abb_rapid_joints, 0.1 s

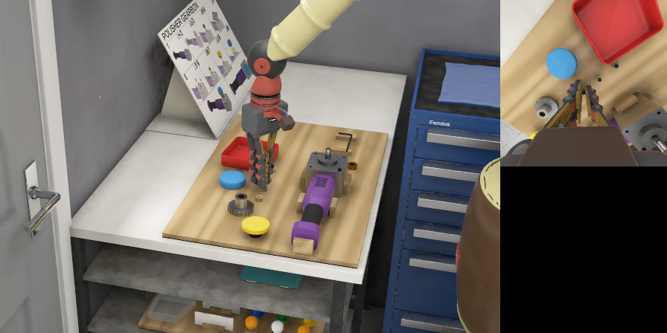R joints 4 25 30 83 0 41 38, 642 -45 43, 0 0 -100, -67 -74 0, 7. Torso joints 258. Base. Camera 385 1549 943, 15 -87 -48, -98 -19 2
MoveAbsJ [4.3,25.2,29.9,83.5,0.1,41.1,38.0], vmax, fine, tool0;
g_MoveTo 6.8;
Set_torso [258.2];
Set_base [0.0,0.0,0.0];

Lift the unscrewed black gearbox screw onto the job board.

MoveAbsJ [4.3,25.3,29.9,83.4,0.0,41.1,38.0], vmax, fine, tool0;
g_MoveTo 21.8;
